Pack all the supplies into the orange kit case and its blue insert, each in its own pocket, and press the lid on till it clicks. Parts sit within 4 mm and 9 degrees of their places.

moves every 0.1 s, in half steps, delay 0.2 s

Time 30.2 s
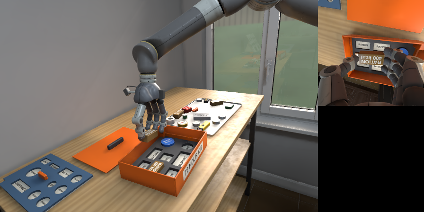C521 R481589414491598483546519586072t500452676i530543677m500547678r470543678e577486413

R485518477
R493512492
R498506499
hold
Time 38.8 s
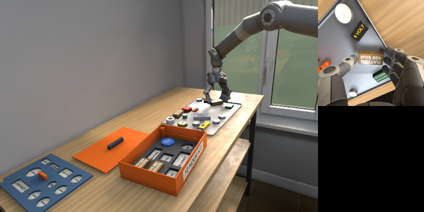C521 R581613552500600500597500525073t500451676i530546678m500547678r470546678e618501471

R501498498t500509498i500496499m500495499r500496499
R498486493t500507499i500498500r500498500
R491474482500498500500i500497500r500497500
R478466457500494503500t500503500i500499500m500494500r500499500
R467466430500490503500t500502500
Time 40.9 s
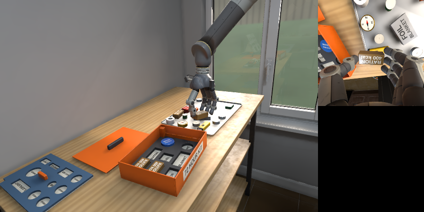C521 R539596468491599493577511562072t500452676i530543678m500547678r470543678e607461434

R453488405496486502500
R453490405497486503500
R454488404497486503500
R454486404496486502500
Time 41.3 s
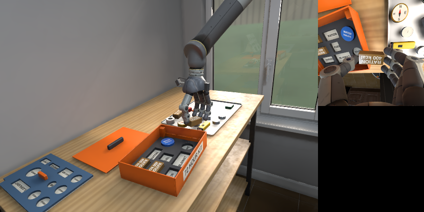C521 R528593446490599491570514570072t500452676i530543678m500547678r470543678e603459425

R453486405496486502500
R453488405497486503500e483504473
R454488404496486505500
R454488404495486503500
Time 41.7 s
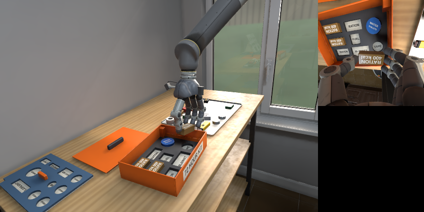C521 R517590425490599487561516577072t500452676i530543678m500547678r470543678e599459418

R453490405496486502500
R453496405497486503500
R460502416497488503500
R468508431497490503500
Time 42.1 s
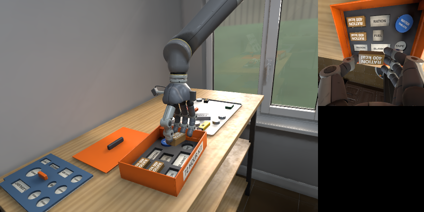C521 R506589403490598484552519583072t500452676i530543678m500547678r470543678e593462411

R477514456497492503500
R487520474
R495512491
R500504497
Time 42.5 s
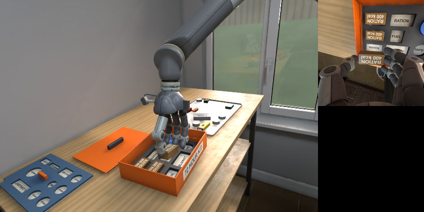C521 R501592392490598482547521586072t500452676i530543678m500547678r470543678e588467407

hold
hold
hold
hold
hold
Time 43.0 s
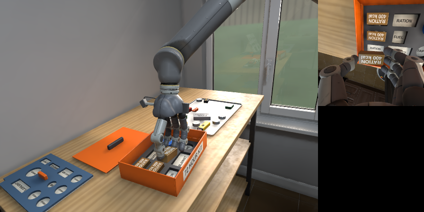C521 R500592392489598482547521586072t500452676i530543678m500547678r470543678e588467407

R500514500501500498500
R500530500503500497500
R500548500
R499556502e478530508
R500550503502500501500e481528508
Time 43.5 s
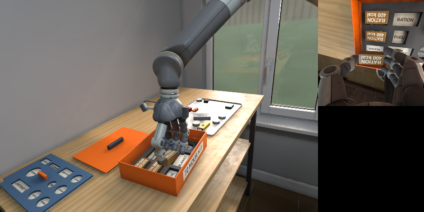C521 R500599392491598483548520586072t500452676i530543678m500547678r470543678e585471406

R502538501
R501526498500500500500
R500516500
R502512501
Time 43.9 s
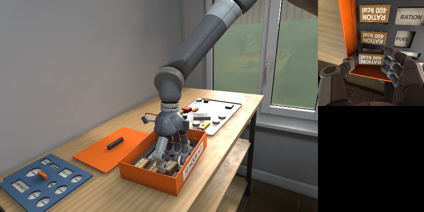C521 R500608392491598483547519586072t500452676i530543678m500547678r470543678e582476407

R502512501
R500508500
hold
R500500500
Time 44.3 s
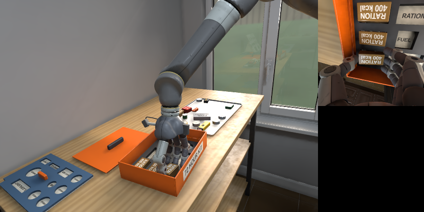C521 R500611392491598483547519586072t500452676i530543678m500547678r470543678e581477408

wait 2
Rt500501500m500498500
Rt500499500m500500501
Rt500498500i500502500m500502500r500502500
Rt500497500i500503500m500503500r500503500
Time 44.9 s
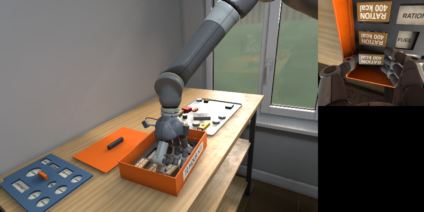C521 R500611392491598483547519586073t500452676i530543678m500548679r470543678e581477407

Rt500496500i500505500m500504500r500505500
Rt500496500m500504500
Rt500496500i500503500m500504500r500503500
Rt500496500m500504500
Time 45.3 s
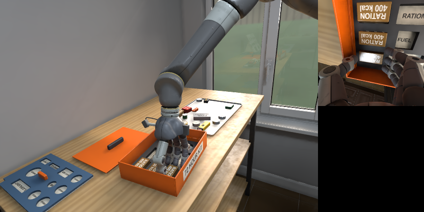C521 R500611392491598483547519586078t500449676i530547678m500550679r470548678e581477408

Rm500504500
Rt500496500
R502494501
R502480504500498500500t500496500m500503500
R508460519501494498500m500499500
R519442541501486498500t500499500m500497500
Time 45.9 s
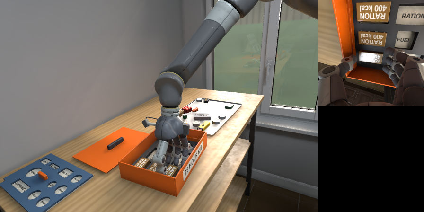C521 R501610392491598483547519586085t500446676i530549678m500554679r470549678e582476408

R525440559503476500500t500494500i500509500m500504500r500509500
R531456574503468500500t500495500
R531472576503464497500
R531484576503464497500i500503500r500503500
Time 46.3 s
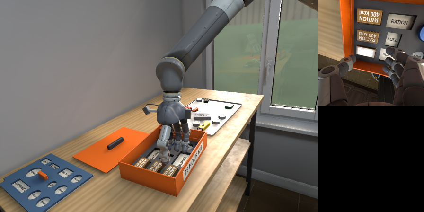C521 R505598402493598484535518592089t500442676i530553678m500555679r470553678e589469414

R529492575504464498500
R529498572504464498500e516504544
R529500572504466498500
R528502574503466500500
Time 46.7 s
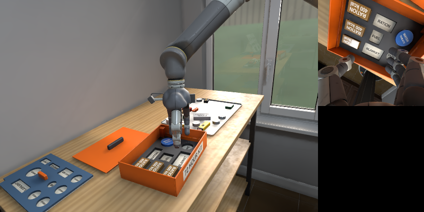C521 R512595419498599485507515599094t500440676i530557678m500558679r470558678e593468423

R529504572503464500500
R530504571503464500500
R530504571504464501500
R529502572504464501500
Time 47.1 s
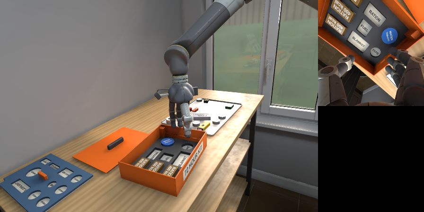C521 R519595435502599488480512597095t500440676i530558678m500558679r470558678e597469431

R529502572504466501500
R529502572504466501500
R532504572504464501500
R532502572504464501500
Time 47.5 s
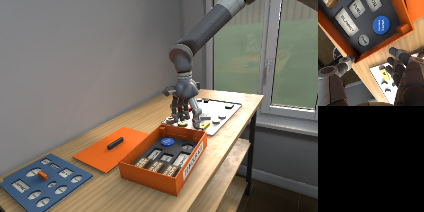C521 R526596452504600492454509588095t500440676i530558678m500558679r470558678e601469438

R529502572503464503500
R529502572503464503500e527510537
R529504572503466503500
R529504572503466503500
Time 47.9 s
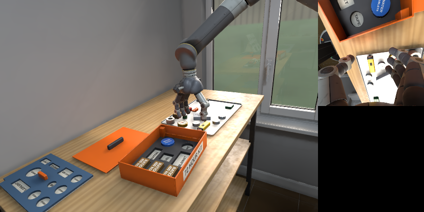C521 R533597468504600495430506572095t500440676i530558678m500558679r470558678e607471445

R530504571503464503500
R530506571502464501500
R531510574500466503500
R531514574502466504500
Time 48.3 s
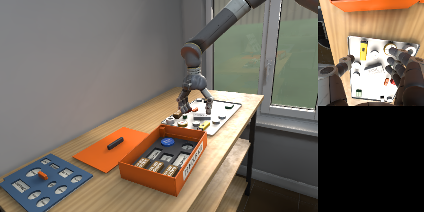C521 R540597484503600498413504550095t500440676i530558678m500558679r470558678e613473452

R529522569502466504500
R525530561502468504500
R521536548502476501500
R511534527502488501500
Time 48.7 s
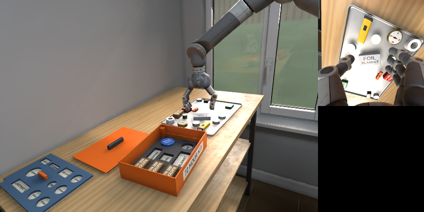C521 R547602500501600499403501525095t500440676i530558678m500558679r470558678e618479460

R504524511502496501500
R500512503
hold
hold
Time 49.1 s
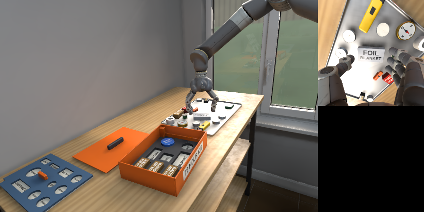C521 R549608505500600500401500516095t500440676i530558678m500558679r470558678e618483463

hold
hold
R501512498
R501524498500498500500
R500526500
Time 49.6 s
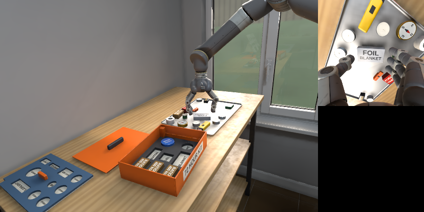C521 R549608505500600500401500516095t500440676i530558678m500558679r470558678e618483463

R500520500
R500512500
hold
hold
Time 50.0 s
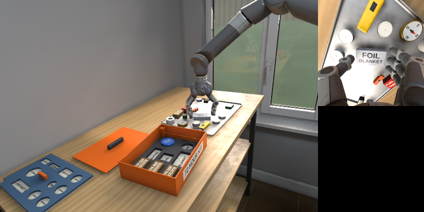C521 R549614505500600500401500515095t500440676i530558678m500558679r470558678e617486464

hold
R501502498t500505500i500495500m500496499r500495500
hold
R500502500m500495500
Rt500503500m500499500
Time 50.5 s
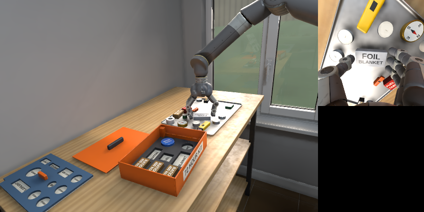C521 R549614505500600500401500515089t500443676i530554678m500555678r470554678e617486464

Rt500507500i500497500m500498500r500497500
R500498500t500509500i500496500m500497500r500496500
R498484496t500508500e509492502
R494468488500496500500i500495500m500495500r500495500
R489454466500486500500t500506499
R478448438500478503500i500496500m500496500r500496500
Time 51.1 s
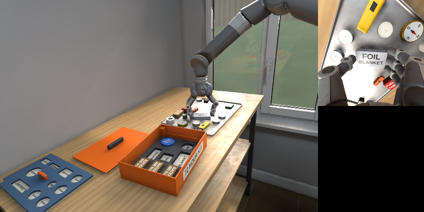C521 R549612504500600500401500515086t500445676i530553678m500555678r470553678e618484464

R470452419500470503500t500505500m500497500
R468462410499466502500t500504500i500497500r500497500
R466472406499464502500i500498500m500498500r500498500
R466476406499464502500t500504500
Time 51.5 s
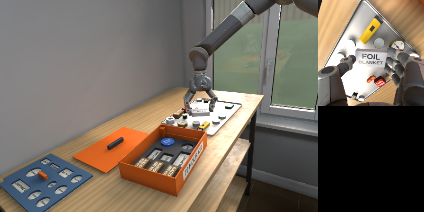C521 R543601490498600500400498495086t500444676i530553678m500554678r470553678e618474457

R466478406499464502500
R466478406499464502500
R466480406499464502500e488490480
R465480407497464503500
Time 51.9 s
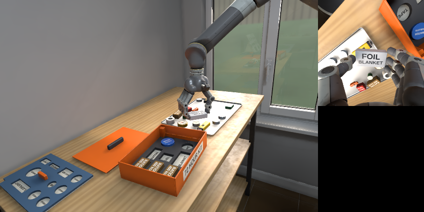C521 R535596469496600499405496468087t500444676i530553678m500554678r470553678e615469450

R465480407497464503500
R465478407499464502500
R465480403497464500500
R464484404496464502500
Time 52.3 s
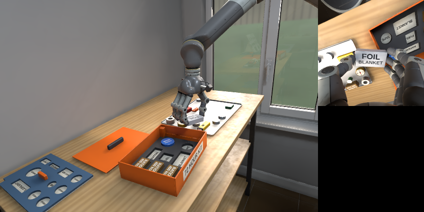C521 R527592448495600497418494442087t500444676i530553678m500554678r470553678e611467445

R465488407496466502500
R466494408497466500500
R470506416499468502500
R474518433497474503500
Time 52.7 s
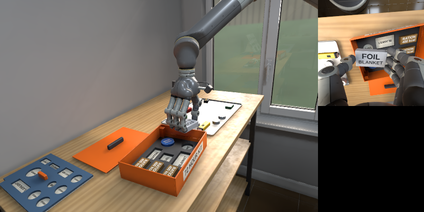C521 R519588427496600494437493422087t500444676i530553678m500554678r470553678e604468440

R484526459499484502500
R492526481499492502500e483522505
R498518493
hold
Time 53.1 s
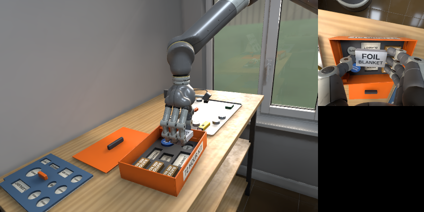C521 R514593414496600493452492413087t500444676i530553678m500554678r470553678e598473438

hold
hold
hold
hold
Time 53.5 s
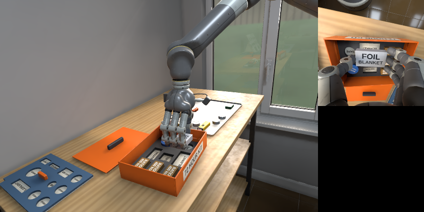C521 R514594413496600492452491413087t500444676i530553678m500554678r470553678e598473438

hold
R500512500
R498526499
R498542499500498500500
R500552500
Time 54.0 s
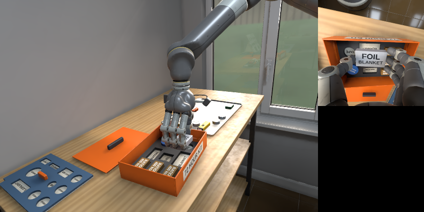C521 R513597413496600492452491413087t500444676i530553678m500554678r470553678e597475439

R501548498
R500540500
R500528500
R501518498
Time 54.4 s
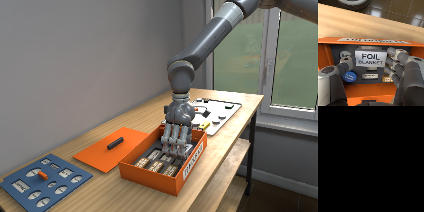C521 R513608413496600492453491412087t500444676i530553678m500554678r470553678e593481439

R500512500
R502512501
R500508500
hold
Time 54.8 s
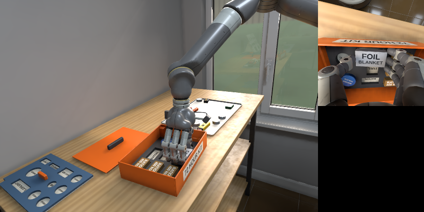C521 R513611413496600492453491412087t500444676i530553678m500554678r470553678e592483439

R500500500
R502500501
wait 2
Rt500503500
Rt500501500i500499500m500499500r500499500
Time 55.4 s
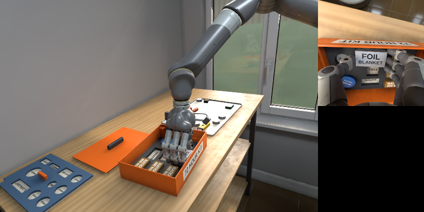C521 R513612413496600492453491412087t500443676i530553678m500554678r470553678e592483439

Rt500499500i500501500m500501500r500501500
Rt500498500i500503500m500503500r500503500
Rt500497500i500504500m500504500r500504500
Rt500496500i500504500m500504500r500504500
Rt500497500i500503500m500502500r500503500
Ri500502500
R500498500
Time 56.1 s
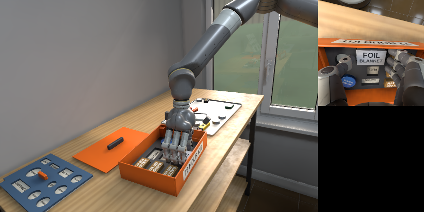C521 R513612413496600492453491412095t500440676i530558678m500558678r470558678e592483439

R500486503
R502470507
R504452524501500498500
R504438547t500505500i500496500m500496500r500496500
R503444569t500506500i500495500m500495500r500495500
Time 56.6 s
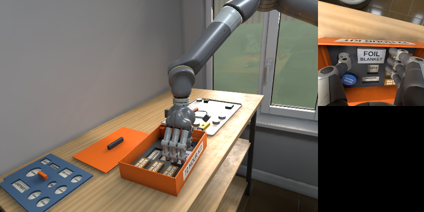C521 R514607415496600492453491412095t500439676i530558678m500558678r470558678e595479440

R504458588501502498500t500505500i500495500m500495500r500495500e532492531
R504476601503502500500i500495500m500495500r500495500
R502488602503502500500t500499500i500499500m500499500r500499500
R502498602t500504500i500498500m500498500r500498500
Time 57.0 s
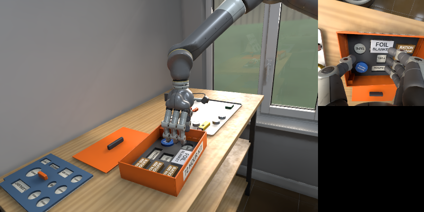C521 R515596431496600494452493413086t500444676i530553678m500553678r470553678e602476446

R501502604504500498500t500503500
R503504605504502498500t500504500i500498500m500498500r500498500
R502504602t500501500i500499500m500499500r500499500
R504504603503502500500
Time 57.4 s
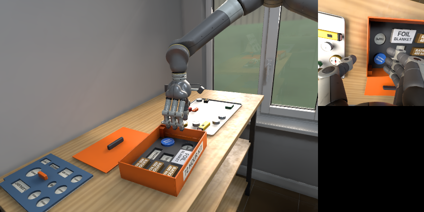C521 R516596455497600496452495413081t500447676i530551678m500551678r470551678e605480451

R503502605
R502504602504500498500
R502504602506502499500e498544524
R501504604e495548522
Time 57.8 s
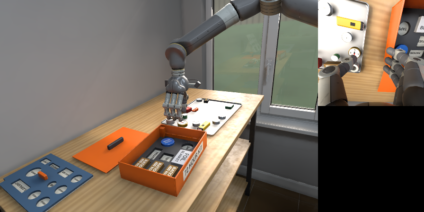C521 R517596478497600497451496413080t500447676i530551678m500551678r470551678e605488456

R503508605503502500500e487554513
R501514601e478564508
R500520595506502499500e477572507
R502528581
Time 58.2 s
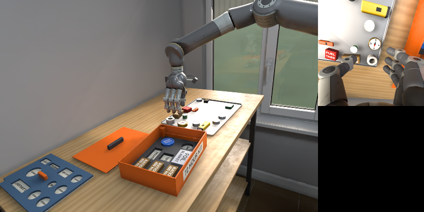C521 R517598501498600498450498414080t500447676i530551678m500551678r470551678e602501460

R501536562
R500536538503500500500
R499530517
R498516506
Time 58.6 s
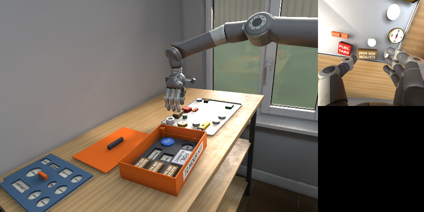C521 R518604518498600500449499414080t500447676i530551678m500551678r470551678e597518460

R499506502
hold
hold
hold
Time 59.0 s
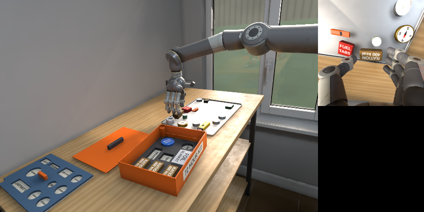C521 R518608519499600501449500414080t500447676i530551678m500551678r470551678e596521459

R500510500
R500522500500498500500
R500526500
R500520500
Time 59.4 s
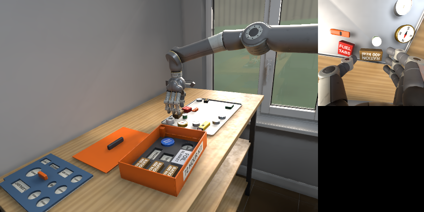C521 R518609519499600501449500414080t500447676i530551678m500551678r470551678e596522459

R500510500
R500504500
hold
hold
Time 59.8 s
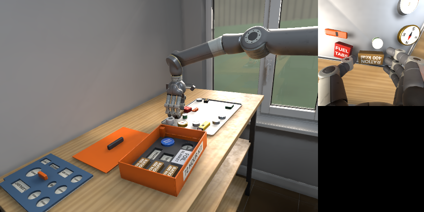C521 R518613519499600501450500414080t500447676i530551678m500551678r470551678e595524459

hold
R500500500t500505500i500495500m500495500r500495500
R500502500
Rt500505500i500495500m500495500
Rt500504500i500498500m500498500r500498500
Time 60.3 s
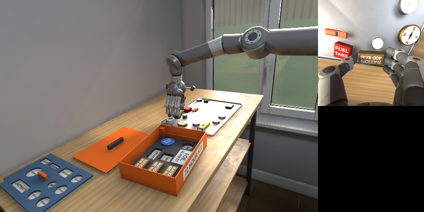C521 R518613519499600501450500414074t500450676i530547678m500548678r470547678e595525459

Rt500508499i500497500m500496500r500497500
R498498499t500509499i500496500m500495500r500496500
R500486497t500507499i500497500r500497500
R498468493i500497500m500493500r500497500
R492448475t500503500i500499500m500494499r500499500
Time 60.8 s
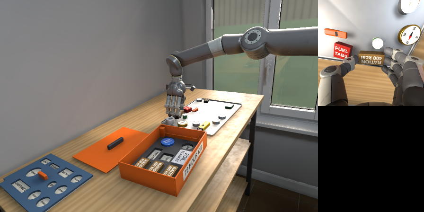C521 R518613519499600501450500414071t500454676i530543678m500548678r470543678e596523459

R485438452t500502500
R478444428499500502500t500501500i500501500m500495499r500501500
R474458412
R471470405t500501500i500502500
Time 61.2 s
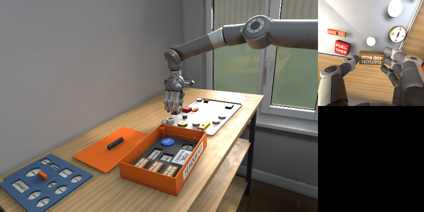C521 R515602511498600501450500414071t500453676i530542678m500548678r470542678e598508459

R468478402497498500500m500496500r500501500e497460482
R467482401
R468486402r500501500
R470486401497500500500
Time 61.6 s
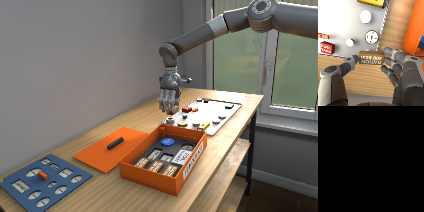C521 R508596490497600500450499413072t500452676i530543678m500548678r470543678e597497454

R470486401496498502500t500501500m500497500
R468486402
R467486401
R467488401499500502500
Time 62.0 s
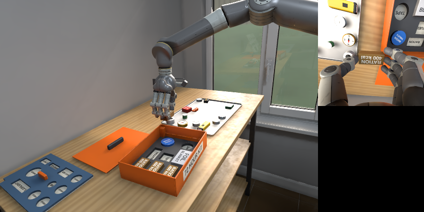C521 R501593468497600499451497413072t500452676i530544678m500548678r470543678e594491447

R470490401e481494469
R470490404497498500500e480500468
R470494406496498502500
R471502415t500502500
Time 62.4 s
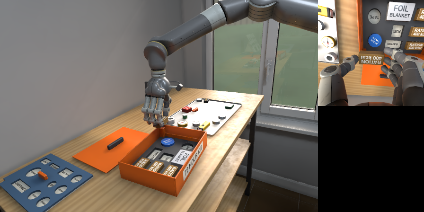C521 R493590446496600498451496413072t500452676i530544678m500548678r470543678e588489439

R478508431
R485516455
R492518475
R498512490
